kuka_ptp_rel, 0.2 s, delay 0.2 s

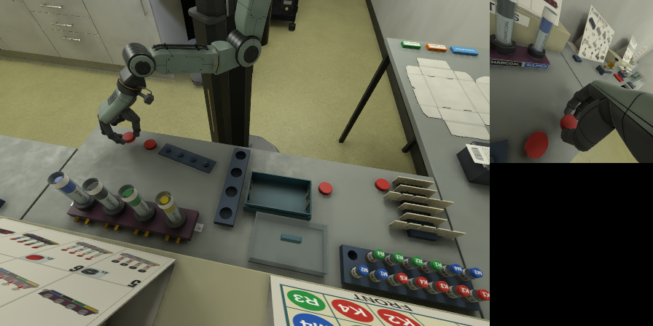R joints 106 7 98 -4 -68 6, -64 -534 44, 0 0 -100, -37 -93 0, 29, tips 19 31 148, 33 78 150, 6 81 150, -13 50 71. Torso joints 755. Base. Camera 572 -648 622, -38 43 -82, 73 68 2

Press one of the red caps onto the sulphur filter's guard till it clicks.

PTP_REL {A1 -1.24, A2 4.42, A3 -0.87, A4 2.81, A5 -3.80, A6 -3.98}
GRIP(14.3)
